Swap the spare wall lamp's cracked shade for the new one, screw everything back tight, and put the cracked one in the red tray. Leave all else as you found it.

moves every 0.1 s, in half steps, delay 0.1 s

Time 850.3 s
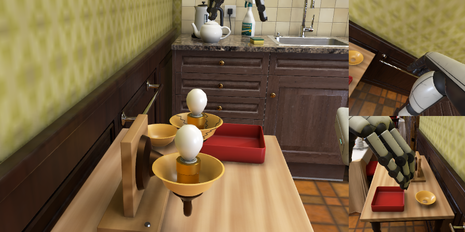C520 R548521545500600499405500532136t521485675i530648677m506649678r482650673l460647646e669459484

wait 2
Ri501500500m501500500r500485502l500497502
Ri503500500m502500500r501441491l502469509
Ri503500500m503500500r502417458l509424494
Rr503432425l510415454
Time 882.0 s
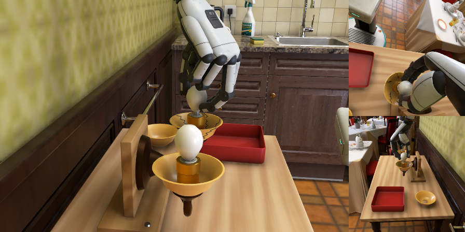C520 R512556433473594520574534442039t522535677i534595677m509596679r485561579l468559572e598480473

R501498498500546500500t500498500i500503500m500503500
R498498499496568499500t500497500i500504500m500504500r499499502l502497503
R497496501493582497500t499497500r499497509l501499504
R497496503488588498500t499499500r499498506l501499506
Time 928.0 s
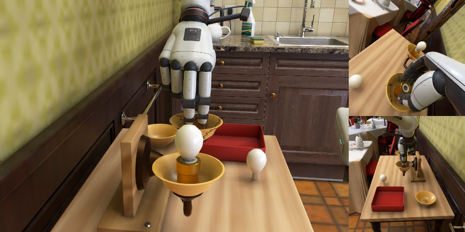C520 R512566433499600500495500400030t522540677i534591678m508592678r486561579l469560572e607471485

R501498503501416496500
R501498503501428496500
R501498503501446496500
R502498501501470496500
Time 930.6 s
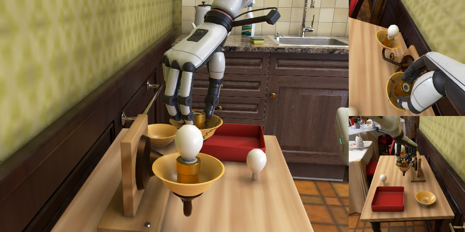C520 R512567433501600499422500437042t521534677i534598678m509598678r486558593l469556584e626462486

R502496501501538503500
R503496499501536503500
R503496499502536501500
R502498501502536501500
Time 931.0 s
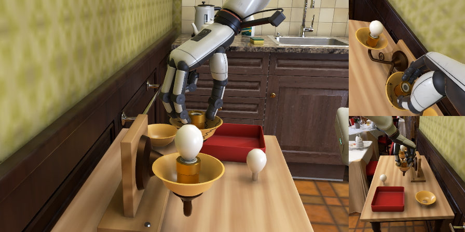C520 R512567433501600499406500465042t521534677i534598678m509598678r486557593l469555585e630461485

R502498501502538501500
R502496501502542501500
R502496501502550501500
R502496501501558503500
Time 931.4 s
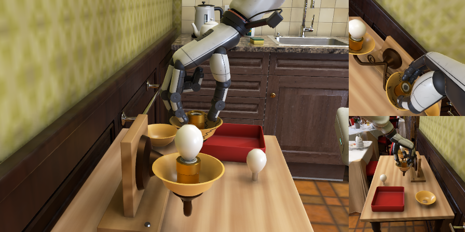C520 R512567433501600499400501491042t521534677i534598678m509598678r486557593l469555585e631461483

R500496500501566503500
R500496500502578501500
R499498502503588499500
R500498500503592499500
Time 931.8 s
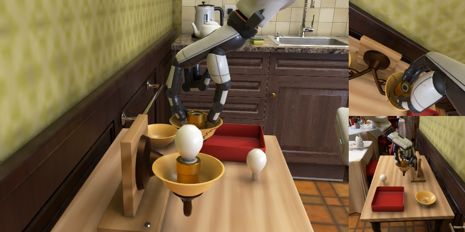C520 R512566433500600498408501540042t521534677i534598678m509598678r486557593l469555585e627463477

R500498500503592499500
R500498500503590499500
R502500501503588499500
R502500501501588498500
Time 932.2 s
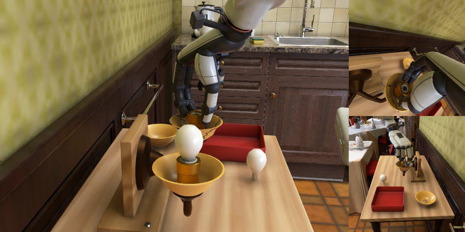C520 R512566433499600499455501589042t521534677i534598678m509598678r486557593l469555585e613472465

R502500501501584498500
R502500501499580497500
R502502501499572497500
R501502503499558497500
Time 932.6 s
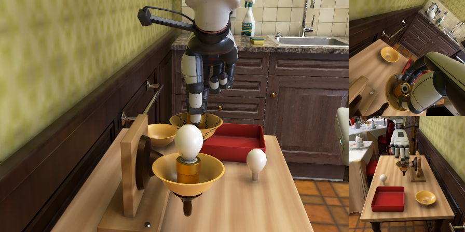C520 R512566433499600500517500599042t521534677i534598678m509598678r486557593l469555585e598487457

R502502501499540497500
R502500501501522498500
hold
hold
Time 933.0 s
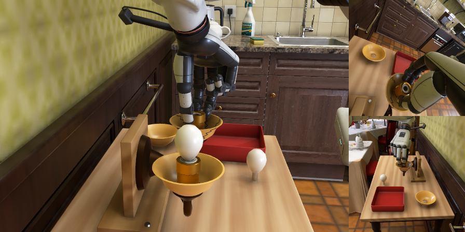C520 R511566433500600500547500588042t521534677i534598678m509598678r486557593l469555585e589499455

hold
Rt500505500i500497500m500496500
R504498501t500506500i500496500m500495500
R504498501497498501500i500496500m500494500
Rt499500500i500495500m500494500
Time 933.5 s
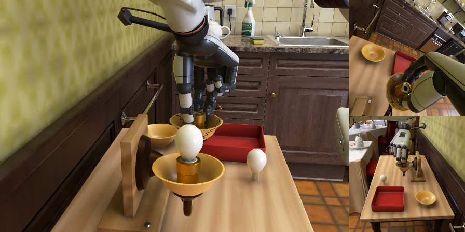C520 R512566433500600500547499588036t522537677i534595678m509595678r486557593l469555585e589499455

R503496503500498500500i500496500m500499499
R503498503502496501500i500495500
R502498501500482500500t501508499i499499500m500497499
R504496501500464500500t502516496i499497498m500492498r500500496l501501497
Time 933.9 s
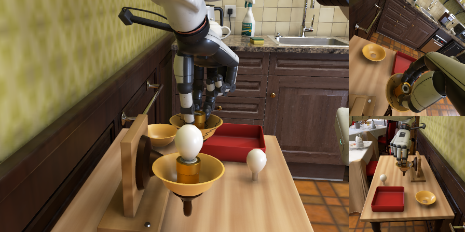C520 R512567433500600500545500589034t521536677i534591678m509593678r486557593l469555585e590497455

R504496501500446500500t502520495i499494498m500490497l501501496
R504496501499432502500t501520495i499493498r500500496
R504496501501424503500t500521495i499492498m500490497r500500496l501501496
R504496501501416503500t500523493i499491497m500489496r500500496
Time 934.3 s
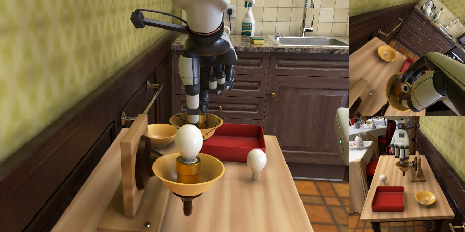C520 R512567433501600500509500600030t523539677i534590678m509591678r486557589l470556581e599486457

R504496501499412502500r499501496l501501497
R506496502499410502500r499501496l500501497
R506496502501412503500i498492498r500501496l500501497
R506496502499410502500
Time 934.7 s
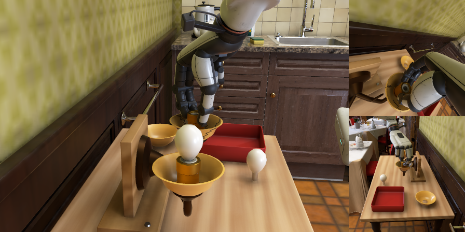C520 R512567433501600500447501585030t523539677i534590677m509591678r486558585l470558577e614472466

R506498502499408502500t499522494r500501497l500501497
R505498504499408502500
R505498504497420501500i499490497r499502498
R505498504497432501500
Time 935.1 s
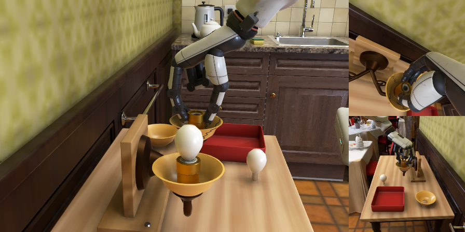C520 R512566433501600501403500524030t523540676i534591678m509592678r486559580l469559573e629462480

R505498504497442501500
R503500503498450499500
R503500503498456499500
R505500504498460499500
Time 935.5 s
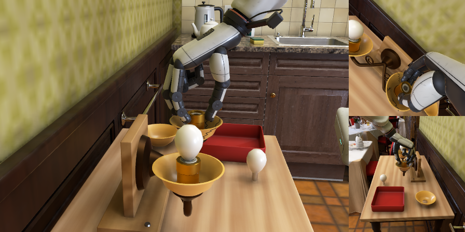C520 R512566433500600500402500482030t522540676i534591678m509592678r486560580l469559573e631461484

R505500504500464500500
R503500503500464500500
R503500503498464499500
R503500503499462497500
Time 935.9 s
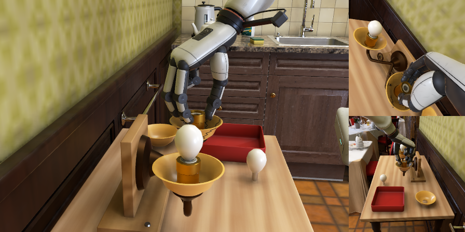C520 R512566433499600501409500459030t522540676i534591678m509592678r486560580l469559573e630461485

R503500503499460497500
R503498503499456497500
R503498503498450499500
R503498503498444499500
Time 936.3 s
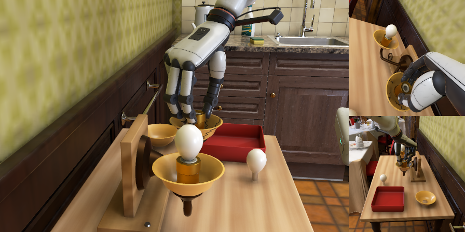C520 R512566433500600501428500430030t522540676i534591678m509592678r486560580l469559573e624463486

R503496503499438497500
R501496503499430497500
R501494503499422497500
R501492503499416497500
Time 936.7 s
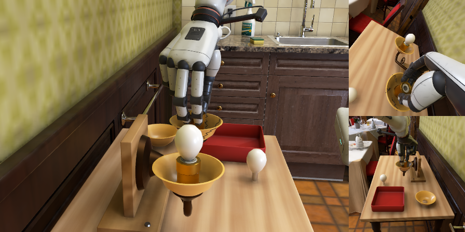C520 R512566433499600500463500407030t522540676i534591677m509592678r486560580l469559573e616466486

R501492503501412498500
R501490503501412496500
R501490503501414496500
R501496503501428496500
